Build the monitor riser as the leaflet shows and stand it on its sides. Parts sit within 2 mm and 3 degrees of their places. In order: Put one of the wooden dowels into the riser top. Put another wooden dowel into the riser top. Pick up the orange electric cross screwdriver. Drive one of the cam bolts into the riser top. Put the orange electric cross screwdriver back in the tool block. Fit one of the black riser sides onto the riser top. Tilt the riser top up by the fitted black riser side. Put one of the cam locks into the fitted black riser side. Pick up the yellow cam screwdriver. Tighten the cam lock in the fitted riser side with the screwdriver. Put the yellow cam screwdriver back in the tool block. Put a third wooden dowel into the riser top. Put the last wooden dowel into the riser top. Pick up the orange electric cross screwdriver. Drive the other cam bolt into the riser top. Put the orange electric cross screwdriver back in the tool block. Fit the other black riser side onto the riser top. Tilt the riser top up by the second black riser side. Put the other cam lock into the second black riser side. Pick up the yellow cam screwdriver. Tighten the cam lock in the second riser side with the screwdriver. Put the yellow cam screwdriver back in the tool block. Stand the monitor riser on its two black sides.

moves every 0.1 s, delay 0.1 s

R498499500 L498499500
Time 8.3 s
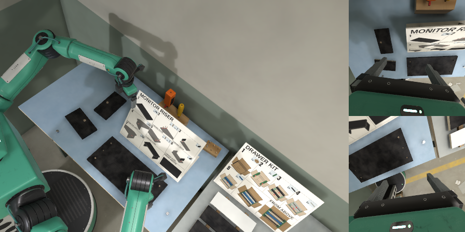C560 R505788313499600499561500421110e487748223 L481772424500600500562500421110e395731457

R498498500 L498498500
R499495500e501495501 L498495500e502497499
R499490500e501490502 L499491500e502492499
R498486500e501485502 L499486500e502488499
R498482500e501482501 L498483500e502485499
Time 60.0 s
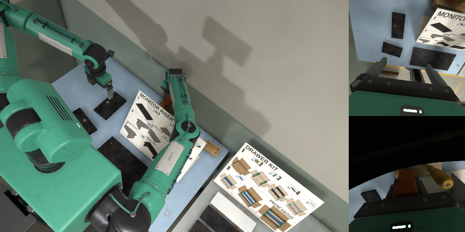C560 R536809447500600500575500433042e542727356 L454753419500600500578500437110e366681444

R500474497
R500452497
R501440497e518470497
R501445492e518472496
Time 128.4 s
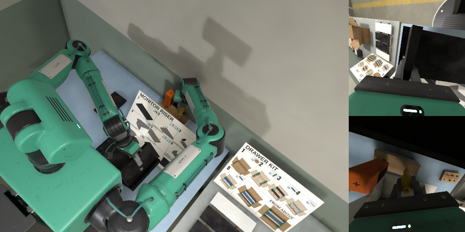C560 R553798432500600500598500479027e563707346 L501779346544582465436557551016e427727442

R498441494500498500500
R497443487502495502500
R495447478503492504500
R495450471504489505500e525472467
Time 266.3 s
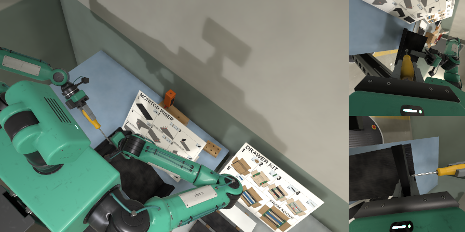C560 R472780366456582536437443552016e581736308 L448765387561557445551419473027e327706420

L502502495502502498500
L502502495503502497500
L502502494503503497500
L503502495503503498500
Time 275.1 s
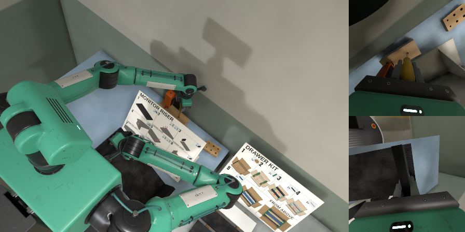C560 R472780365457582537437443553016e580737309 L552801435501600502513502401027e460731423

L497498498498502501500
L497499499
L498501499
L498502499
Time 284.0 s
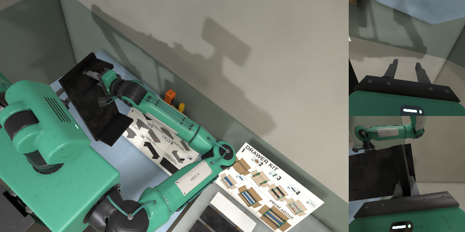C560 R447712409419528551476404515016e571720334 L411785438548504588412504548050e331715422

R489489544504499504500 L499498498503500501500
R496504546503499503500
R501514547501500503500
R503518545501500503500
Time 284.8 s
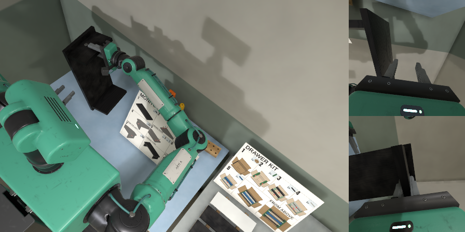C560 R443720449415519550483402509016e549730351 L410785438548500588412500548050e331716422

R496535527505499509500 L500499498
R493539519506499511500
R492535511506498510500
R493525506504498508500
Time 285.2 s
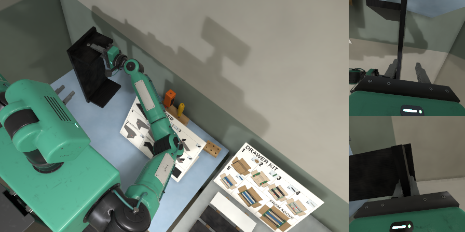C560 R441737461413505549494400500016e530749351 L409785438548500588412500548050e331716422

R496511502e482508500
R499503498501500503500
hold
hold
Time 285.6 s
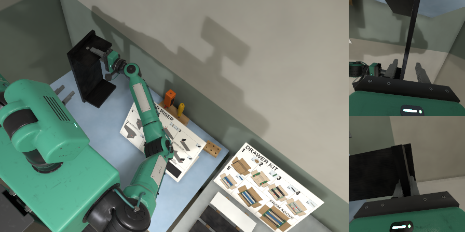C560 R439743463412501548498400499016e521755350 L409785438548500588412500548050e331716422

hold
hold
hold
hold
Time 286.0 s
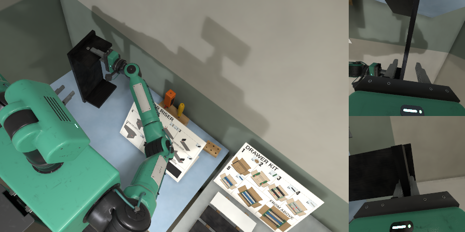C560 R439743463412501548498400499016e521755350 L409785438548500588412500548050e331716422

hold
L508499510501499500500
L516500522502499499500
L520501529502499499500
L520500531
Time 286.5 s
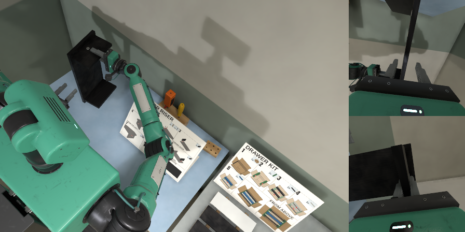C560 R439743463412501548498400499016e521755350 L414786445547498588412500547050e333718424

L520498531
L519497531e510499508
L519497532
L518497531
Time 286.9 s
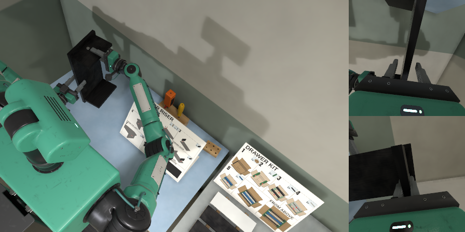C560 R439743463412501548498400499016e521755350 L422786459547498588412500547050e337718427

L513498521
L507498510
L503498503
hold
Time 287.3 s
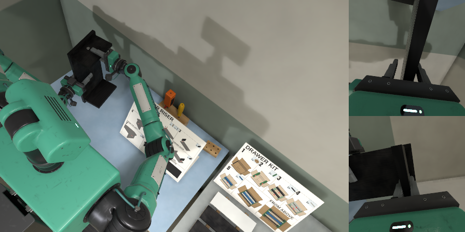C560 R439743463412501548498400499016e521755350 L426785468547498588412500547050e339718429

hold
L500498498500500500460
L500498498501500500460
L500498498501500500460
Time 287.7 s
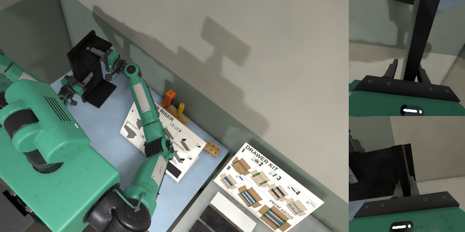C560 R439743463412501548498400499016e521755350 L426785468547498588411500547042e339718429

L500499497500500500480
hold
hold
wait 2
R501496497499500502528
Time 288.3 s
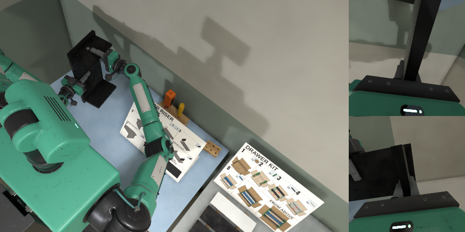C560 R439743463412501548498400499016e521755350 L426785468547498588412500547016e339719429

hold
R500496497
hold
hold
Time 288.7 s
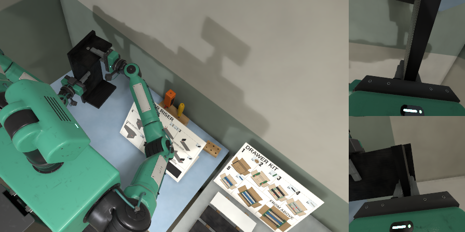C560 R439743463412501548499400500018e521755350 L426785468547498588412500547016e339718428

hold
hold
hold
hold
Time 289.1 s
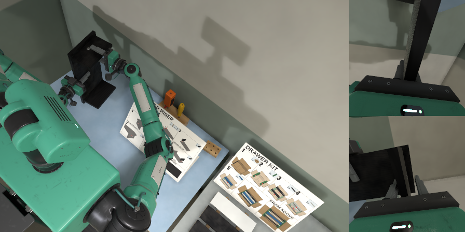C560 R439742463412500548500400500044e521755350 L426786468547499589411499547016e339718429

hold
R509499492
R526498483
R539498476
R542497474e532506479
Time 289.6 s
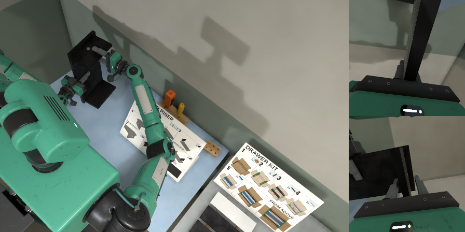C560 R443742460412500548500400500044e525757347 L426786468547499588411500547016e339718429

R537489476
R530475480
R522464484 L499496499504500504500
R518458487e524480500 L499495498508501513500
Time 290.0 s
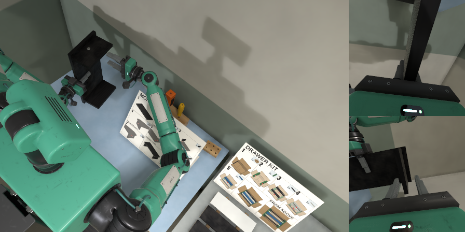C560 R460738451412500548500400500044e539758339 L427786468547499588412500547016e339718429

R513465490 L500494498510501519500
R507482493 L500494497511501519500
L500496497512500518500
L500498497512500518500
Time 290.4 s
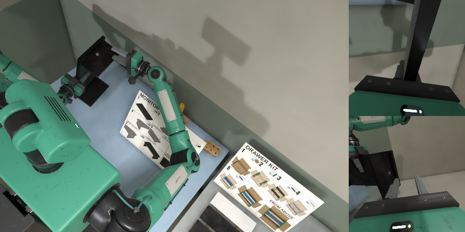C560 R466725448412500548500400500044e547752339 L426785468548501588418466545016e338717428

L500500498512500518500
R500498498 L500501498513501518500e506502504
L500503497513501518500
L500505497512500518500
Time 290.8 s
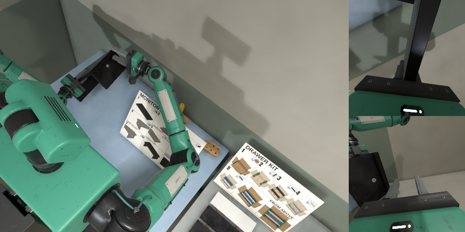C560 R465725448412500548500400500044e547752339 L426787468548501588431438538016e339717429

L500508497512500518500
L500510497512500518500
L500513498512500519500
L500515498512500519500e516510507
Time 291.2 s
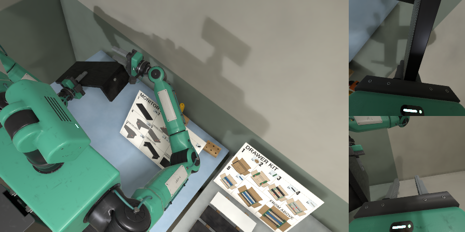C560 R465725448412500548500400500044e547752339 L426792467548501588459412524016e343721431

L501518498512501518500
L501520498512500518500
L500528497511500517500
L500534498510500513500
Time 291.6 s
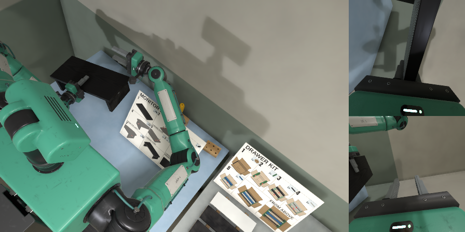C560 R466725448412500548500400500044e547752339 L426802467547501588489401508016e350727433

L500534498507500509500
L500526498
L500514497501500500500
L500504497
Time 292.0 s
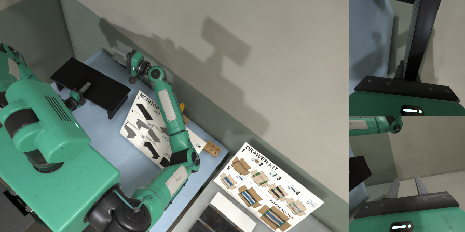C560 R466725449412500548500400500044e547752339 L426816468547501588500400501016e357736433

hold
hold
hold
hold
hold
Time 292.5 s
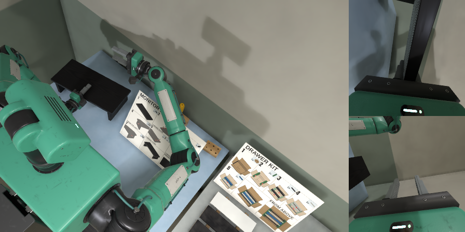C560 R465725448412500548500400500044e547752339 L426817467547501588500400501016e357736433

R500498496
hold
R501499497
hold
hold
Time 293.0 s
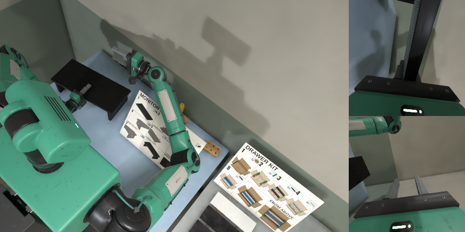C560 R466725448412500548500400500044e547752339 L426817467547501588500400501016e357736433

hold
L500497498
L500498498
L500499498
L500499499
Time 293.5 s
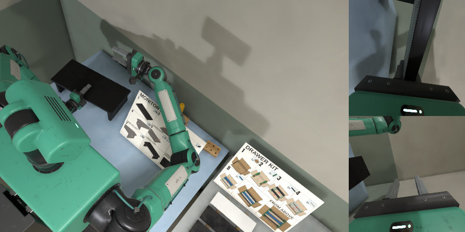C560 R466725448412500548500400500044e547752339 L426818467547501588500400501016e357737433

L500499498
L500499498
L500499498
L500499499e504500502
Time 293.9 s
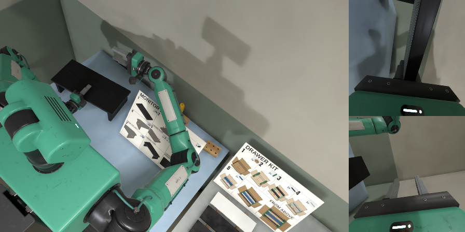C560 R466725448412500548500400500044e547752339 L426819467547500588501400499016e358738433

L500500499
L500501499
hold
L500499499500500500500
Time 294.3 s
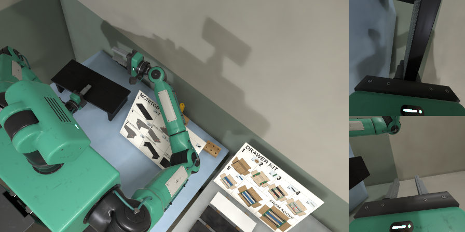C560 R466725448412500548500400500044e547752339 L426819467547500588501400499016e359737434

hold
hold
hold
L500499498
hold
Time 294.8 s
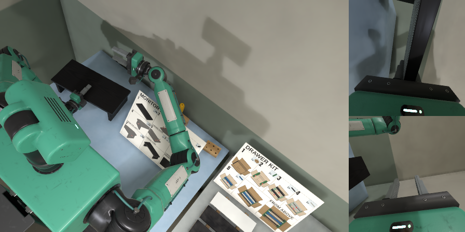C560 R466725448412500548500400500044e547752339 L426819467547500588501400499016e359737434

L500499499
hold
hold
hold
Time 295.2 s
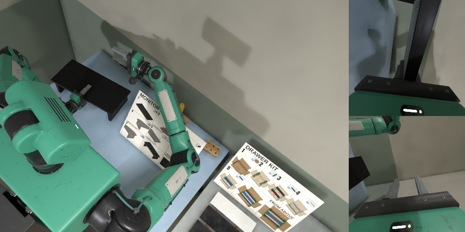C560 R466725448412500548500400500044e547752339 L426819467547500588501400499016e359738434

L500499499500500500524
hold
hold
L500498498
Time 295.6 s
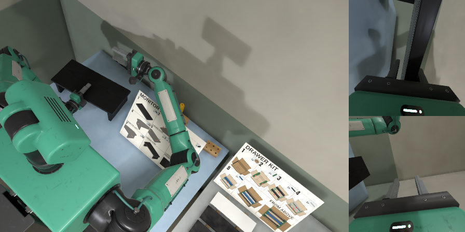C560 R466725448412500548500400500044e547752339 L426819467547500588501400499040e359737434

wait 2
L499499497
L490498481
L479496462499500499500e481503489
L473492453e476502486
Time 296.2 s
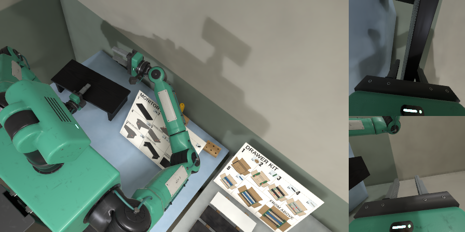C560 R466725448412500548500400500044e547752339 L425819465547500588501400500040e357738433

L475487455e476499487
L485471470e473487490
L494453487
L498442495
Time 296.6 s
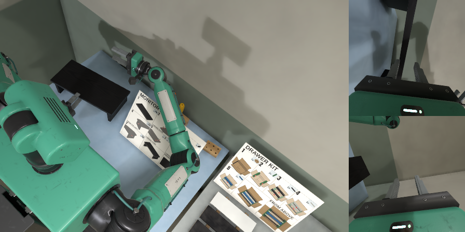C560 R465725448412500548500400500044e547752339 L415813447547501588500400501040e346736427

L499443497501501500500
L499462497
L500484498
hold
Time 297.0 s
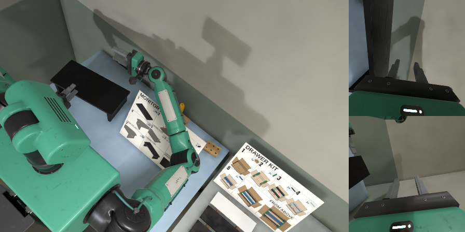C560 R466725448412500548500400500044e547752339 L414791446548501588500400501040e335721424

hold
hold
hold
hold
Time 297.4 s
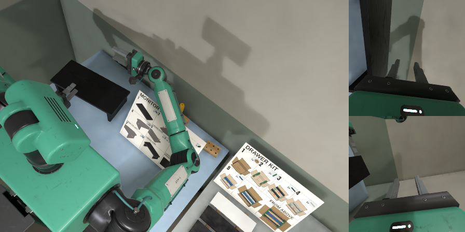C560 R466725448412500548500400500044e547752339 L415791446548500588500400500040e335721424

hold
hold
hold
hold
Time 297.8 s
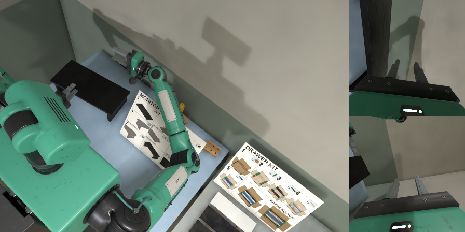C560 R466725448412500548500400500044e547752339 L414791446548500588500400500040e335721424

hold
hold
hold
hold
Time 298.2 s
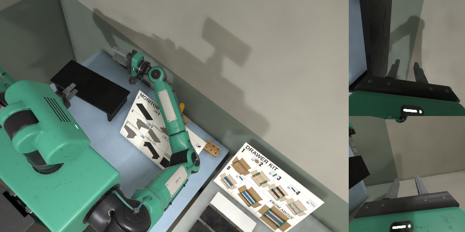C560 R466725448412500548500400500044e547752339 L415791446548500588500400500040e335721424

done
